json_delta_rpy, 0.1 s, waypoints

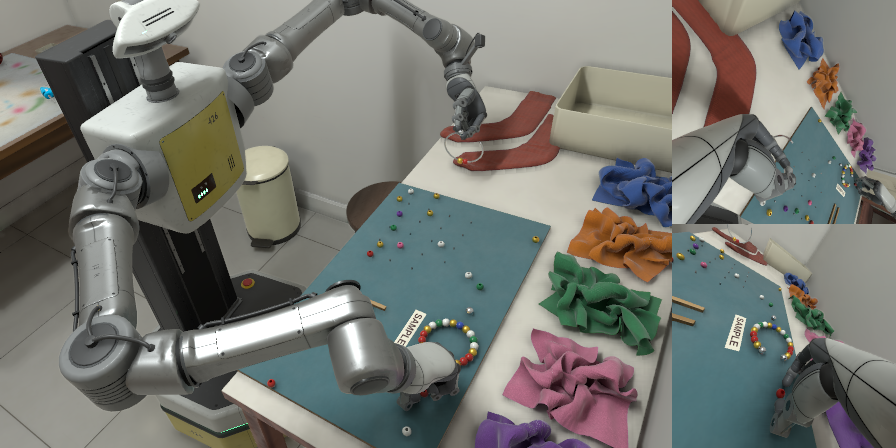R 729 -275 16, 1 1 -100, 54 84 1, 10, tips 17 32 122, 18 69 124, 7 47 80, -11 44 71. L 603 308 139, 1 -98 -17, -58 -15 80, 1, tips 17 -39 134, 17 -63 135, 7 -49 68, -11 -47 60. Camera 888 -717 786, -41 64 -65, 89 45 -11

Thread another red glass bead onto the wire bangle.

{"right": {"position": {"x": -0.4, "y": 0.3, "z": -3.6}, "rotation": {"roll": 0.3, "pitch": -0.3, "yaw": 0.1}, "grip": 0.09, "thumb": {"thumb_x": 0.0, "thumb_y": 1.3, "thumb_z": -0.8}, "index": {"index_x": -0.6, "index_y": -0.3, "index_z": -0.1}, "middle": {"middle_x": -0.5, "middle_y": 0.5, "middle_z": -0.8}, "ring": {"ring_x": 0.0, "ring_y": 0.0, "ring_z": 0.1}}, "left": {"position": {"x": 0.1, "y": 0.2, "z": 0.2}, "rotation": {"roll": 0.8, "pitch": -0.2, "yaw": -0.2}, "grip": 0.00, "thumb": {"thumb_x": 8.0, "thumb_y": -15.2, "thumb_z": -5.0}, "index": {"index_x": 3.1, "index_y": 15.6, "index_z": -6.3}, "middle": {"middle_x": -0.1, "middle_y": -0.1, "middle_z": 0.0}, "ring": {"ring_x": 0.0, "ring_y": -0.1, "ring_z": 0.0}}}
